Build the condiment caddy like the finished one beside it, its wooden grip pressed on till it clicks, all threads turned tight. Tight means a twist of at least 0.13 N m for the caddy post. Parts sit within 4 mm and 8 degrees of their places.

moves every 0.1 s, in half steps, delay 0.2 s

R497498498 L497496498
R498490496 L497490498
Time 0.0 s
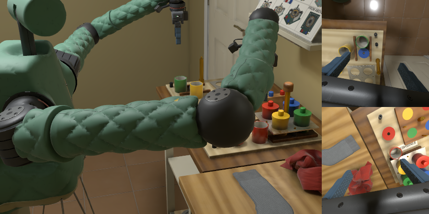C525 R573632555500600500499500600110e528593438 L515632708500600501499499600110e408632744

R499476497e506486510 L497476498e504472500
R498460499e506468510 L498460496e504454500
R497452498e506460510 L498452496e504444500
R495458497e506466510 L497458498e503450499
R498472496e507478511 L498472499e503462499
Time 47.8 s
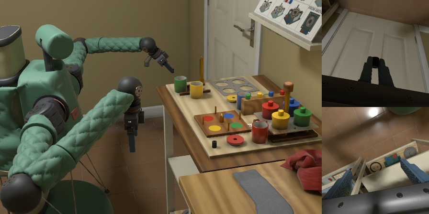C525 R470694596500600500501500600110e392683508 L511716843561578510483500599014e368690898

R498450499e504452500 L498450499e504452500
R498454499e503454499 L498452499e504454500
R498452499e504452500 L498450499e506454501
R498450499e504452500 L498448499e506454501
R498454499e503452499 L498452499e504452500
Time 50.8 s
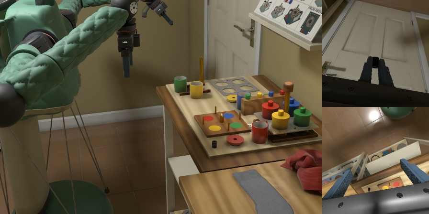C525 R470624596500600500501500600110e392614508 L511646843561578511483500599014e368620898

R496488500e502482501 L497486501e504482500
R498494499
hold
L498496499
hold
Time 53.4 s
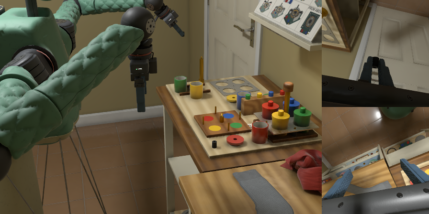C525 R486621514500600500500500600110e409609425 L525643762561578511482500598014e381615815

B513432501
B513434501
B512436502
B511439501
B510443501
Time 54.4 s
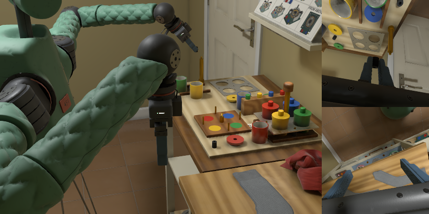C525 R499621454500600500499500600110e421609367 L536643702561578512482500598014e391615757

B505473500
B504478500
B503485500
B502492500
hold
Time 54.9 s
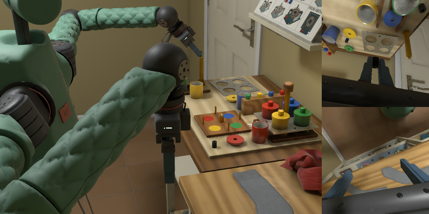C525 R502621439500600500499500600110e425609350 L538643687561578512481500598014e394615740

hold
hold
hold
hold
L503506467
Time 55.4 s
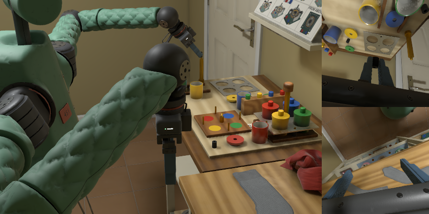C525 R502621438500600500499500600110e426609348 L539643686561578512481500598014e394615738

L509516435
L514522415
L513526405
L512528402500502500500
L513528396
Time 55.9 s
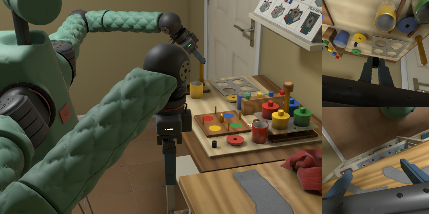C525 R502621438500600500499500600110e426609348 L541648670561578512481500598014e407616739

L515526402
L514528399
L513534401e612514481
L514538403e613510475
L513544408e608520472
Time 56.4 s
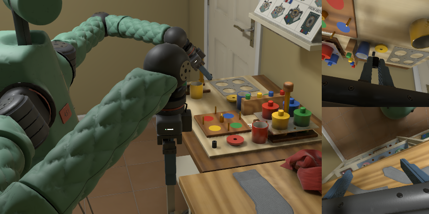C525 R502621438500600500499500600110e426609348 L546656644561578511482500598014e433619736

L512550418e596526472
L506556443500502500500
L501552471
L499530490
hold
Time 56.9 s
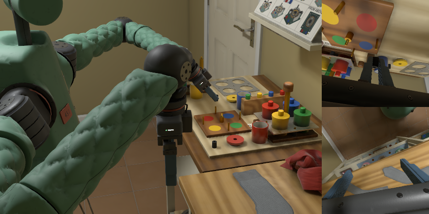C525 R503621438500600500499500600110e426609348 L549669626561578511483499598014e452623730

hold
hold
hold
hold
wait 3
L496496502
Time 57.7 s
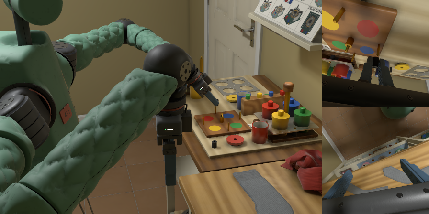C525 R502621438500600500499500600110e425609348 L549671625561578511483500599014e454625730

hold
hold
L499498502
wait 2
L496502502
L493506503
L493508503
L495508501
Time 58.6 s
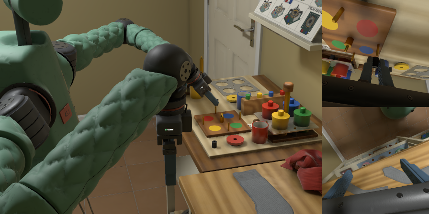C525 R502621438500600500499500600110e425609348 L549672626561578511483500599014e453625730

L497510501
L497510501
L497510501
L497508501
L499510502
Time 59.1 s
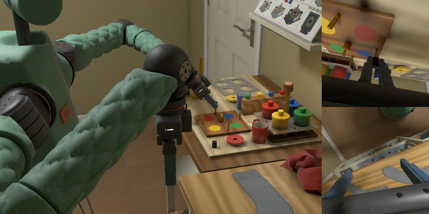C525 R502621438500600500499500600110e425609348 L548674626561578511483500599014e453626730

L499510502
L497508501
L497508501
L497510501
L499510502
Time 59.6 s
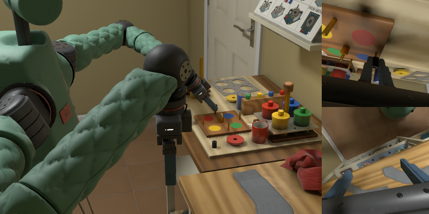C525 R502621438500600500499500600110e425609348 L548678626561578511483500599014e453627730

L499510502
L497508501500500500514
L497504501
hold
hold
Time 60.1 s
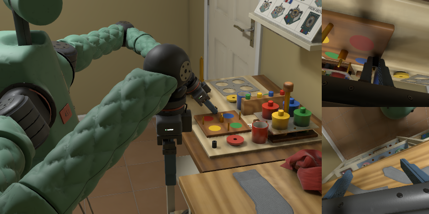C525 R502621438500600500499500600110e425609348 L548681626561578511483500599015e453628730

hold
hold
L498466499499500502500
L498436492499500506500e521474492
L492428463496498519500e554474481
L488442430494498529508e591482461
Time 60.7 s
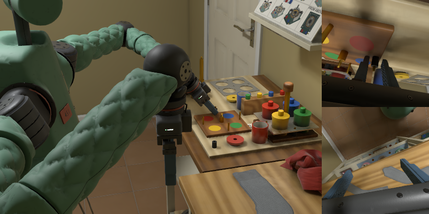C525 R502621438500600500499500600110e425609348 L548677626561579511483500599028e454626730

L488466404494498534500e617494444
L487488394495498532500e624500432
L487498394496498530500e619504429
Re508500502 L484496395494498529500e609502423
L482496394493498531500e605506418
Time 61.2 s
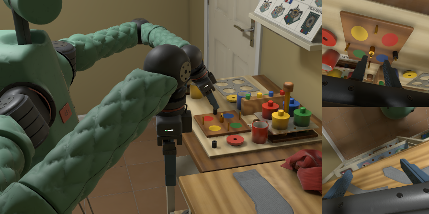C525 R503621438500600500499500600110e426609348 L545667605538592507481500598036e481623716

L483494392493498531500e600506415
L483506392492498533500e593518411
L487508401493498531500e580522413
L489522428494500525500e555524435
L490538459495500516500
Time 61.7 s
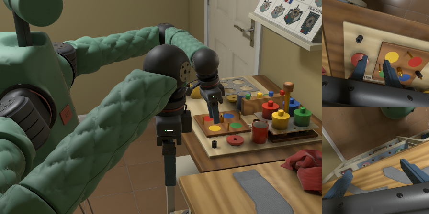C525 R502621438500600500499500600110e425608348 L542668576511599502479500598036e506625694

L493526484498498508500
hold
hold
hold
L499524502498502499500
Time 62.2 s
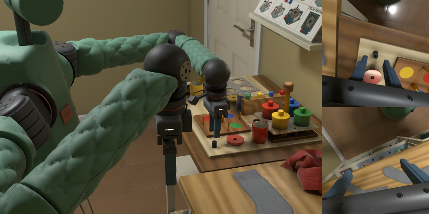C525 R502621438500600500499500600110e425609348 L541673567500600501478499598036e510629689

L499550502
L499554502
L499540502
L499520502
hold
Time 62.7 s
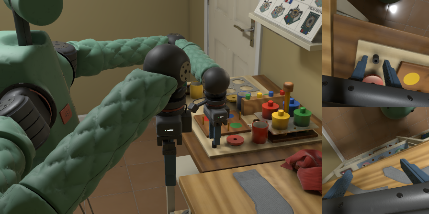C525 R502621438500600500499500600110e425609348 L541683567500600500479500598036e509634689

hold
L496496502500500500472
hold
L499498502
hold
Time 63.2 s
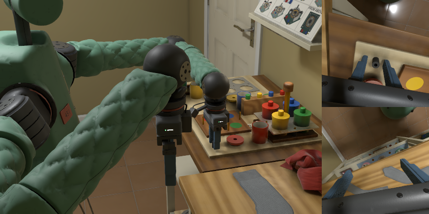C525 R502621438500600500499500600110e425609348 L541684567500600500479500598035e509635689

hold
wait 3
L504470512
L514442527
L530434551e482466526
L542444570e471466541
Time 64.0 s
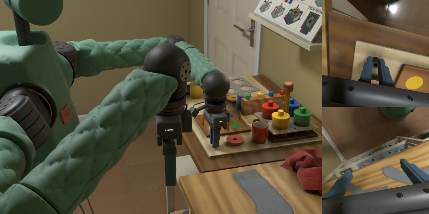C525 R502621438500600500499500600110e425609348 L542680569500600500479500598014e508632691

L550454584e465470542
L551466582
L539492563
L525516543500498500500
L511520521
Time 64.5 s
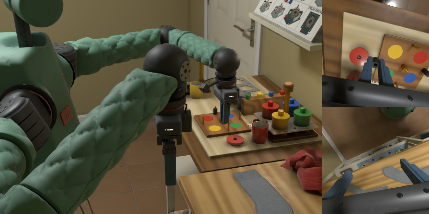C525 R502621438500600500499500600110e426609348 L554669587500600500479500598014e499626701

hold
hold
hold
hold
hold
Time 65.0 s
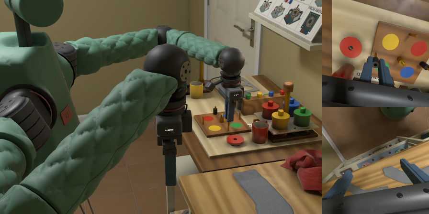C525 R502621438500600500499500600110e426610348 L556672591500600500478500598014e498627703

hold
L499500502
L499504502
L498508503
L498508503
L498508503
L499510502
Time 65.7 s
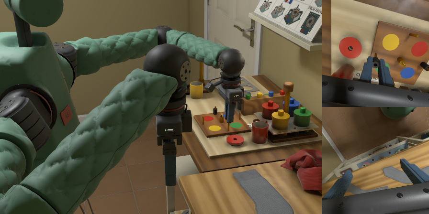C525 R502621438500600500499500600110e426610348 L556674591500600500478500598014e497628703

L499512502
L499508502
L499508502
L499508502
L497508501
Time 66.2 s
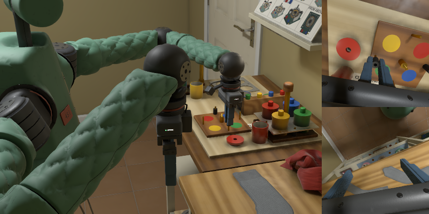C525 R502621438500600500499500600110e426610348 L556676591500600500478500598014e497629703

L497508501
L497508501
L499508502
L499510502
L498510503
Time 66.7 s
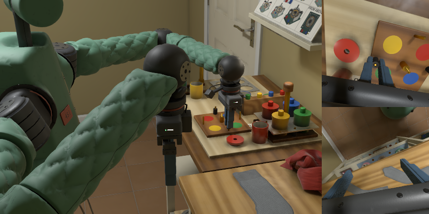C525 R502621438500600500499500600110e426610348 L556679591500600500478500598014e497631703

L496506502500500500514
L497502501
hold
L499498502
hold
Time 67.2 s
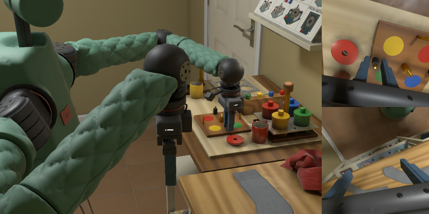C525 R502621438500600500499500600110e426610348 L556682591500600500478500598028e497632702

hold
L498464503500504500500
L497434510500508500500
L488426532498516499500e480468521
L479438562498526499508e456468541
L472458588500530500500
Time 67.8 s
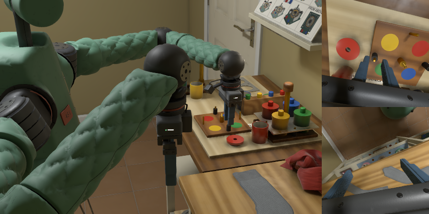C525 R502621438500600500499500600110e425609348 L555672594500600500484500599028e495627705

L468480600500530500500
L468484604500530500500
L466488603500530500500
L466488603500530500500
L469486603500530500500e410488549
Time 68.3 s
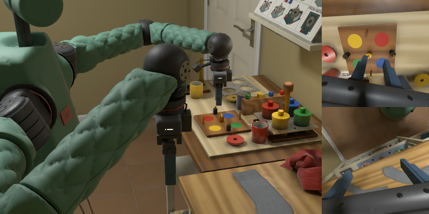C525 R502621438500600500499500600110e426610348 L548665619500600499512501599036e473623720

L468486604500532500500
L467486602500530500500
L467488602500530500500
L467486606501530498500
L469488603501530498500
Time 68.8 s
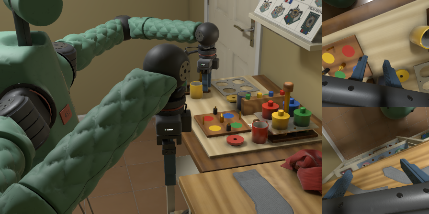C525 R502621438500600500499500600110e425609348 L540662643500600499537501593036e453621730

L469486603502530501500
L467486602502530501500
L467486602500530500500
L466486603500530500500
L467486602501530498500
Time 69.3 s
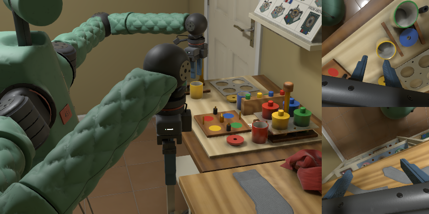C525 R502621438500600500499500600110e426609348 L532659670500600499561500579036e428619737

L468488600501530498500
L468488600500530500500
L468490600500530500500e442498503
L469500594503532499500e450504502
L478538568503530499500
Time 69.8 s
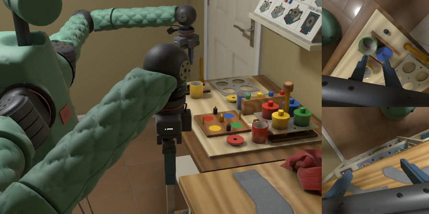C525 R502621438500600500499500600110e426609348 L523657700500600499582501557036e403615739

L488574535501526498500
L493582515500520500500
L495564504500512500500
L497534498500506500500
L498510496
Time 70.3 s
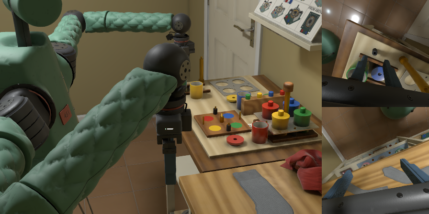C525 R502621438500600500499500600110e426610348 L519671710500600499592501539036e396616738

hold
hold
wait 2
L499496497
L500496496
hold
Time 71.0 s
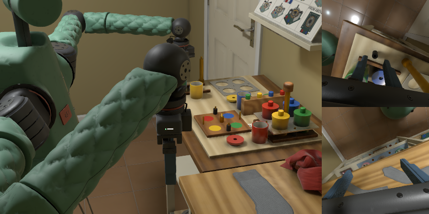C525 R502621438500600500499500600110e426610348 L519674710500600499593501538036e396615738

hold
hold
L496522500
L493544500
L493550500
L497536501501500498500
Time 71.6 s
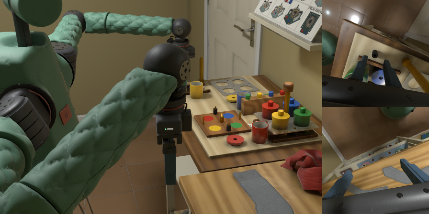C525 R502621438500600500499500600110e426610348 L519677710500600499593501538036e396615738

L498520499
hold
hold
L498496499500500500472
hold
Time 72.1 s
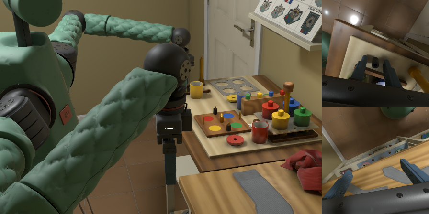C525 R502621438500600500499500600110e426610348 L519684710500600499593500538036e396615738

hold
hold
hold
hold
hold
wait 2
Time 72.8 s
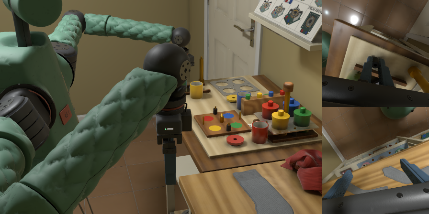C525 R502621438500600500499500600110e426610348 L519684710500600499593500538015e396615738

hold
L499462497
L498426496502498501500
L498402492
L500398481500496500500
L506418452
L510448422500496500500
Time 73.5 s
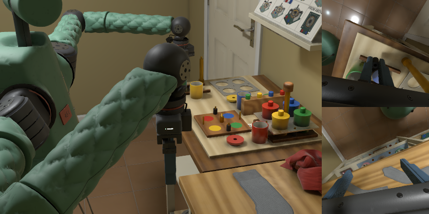C525 R502621438500600500499500600110e426610348 L519670709500600500592500539015e396615738

L513480405500496500500
L514494392500496500500
L512502391499496502500
L514504392499496502500
L514502392500494500500
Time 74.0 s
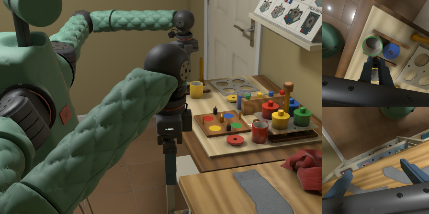C525 R502621438500600500499500600110e426610348 L523661684500600500590500543015e410617739

Re505498503 L514502392e585508490
L513504389498496499500
L515502390498496499500
L513504389500496500500
L515502390500496500500
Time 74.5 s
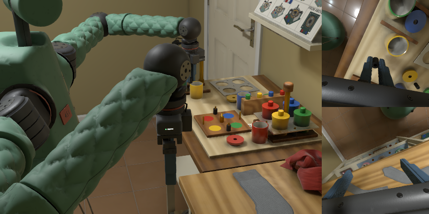C525 R502621438500600500499500600110e426609348 L527662658500600500589500546015e426619737

L513504389500496500500e606508471
L513504393499496502500e609504463
L513502393497496501500
L515502390498496499500
L514504392500494500500
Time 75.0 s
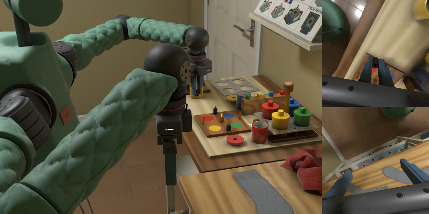C525 R502621438500600500499500600110e426610348 L531664626500600500587500550015e458621728

L512512398
L507528430498496499500
L501540463
L497530489e513508489
L497512501500500500500e509498493
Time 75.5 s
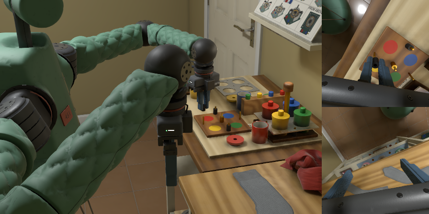C525 R503621438500600500499500600110e426610348 L535670605500600500585500553015e478626717

Le504504498
L499498502
hold
hold
hold
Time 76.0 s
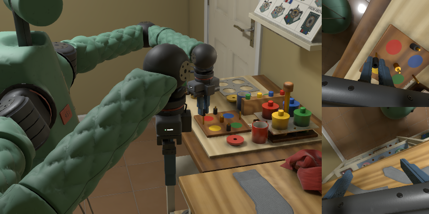C525 R502621438500600500499500600110e425609348 L535672604500600500585500553015e479626717

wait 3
L497498505
hold
L497498505
hold
hold
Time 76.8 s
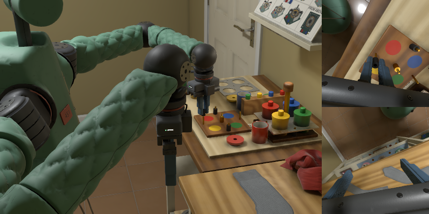C525 R502621438500600500499500600110e426609348 L534672605500600500585500553015e478626717

hold
L499502502
L502506501
L502508501
L499508502
L496510502
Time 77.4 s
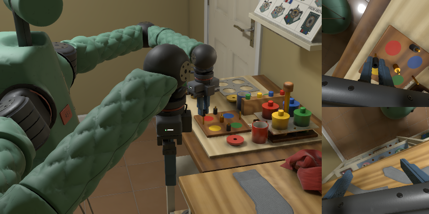C525 R502621438500600500499500600110e426609348 L535673605500600500585500553015e479627717

L496510502
L499510502
L499508502
L497508501
L497510501
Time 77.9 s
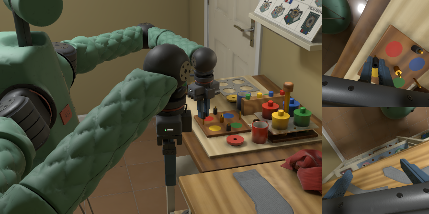C525 R502621438500600500499500600110e426609348 L535676605500600500585500553015e478628717

L499510502
L499510502
L499508502
L499508502
L498508503
